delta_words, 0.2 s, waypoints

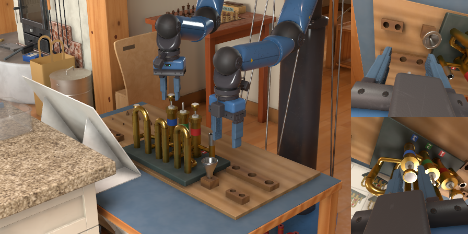R -34 620 1741, 0 100 1, 98 0 -18, 30. L 122 655 1469, -1 100 0, -65 0 76, 64. Base. Camera 829, -1 37 93, 100 3 0

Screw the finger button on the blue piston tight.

R ccw 36 L left 1 down 1 cw 1 B500500500
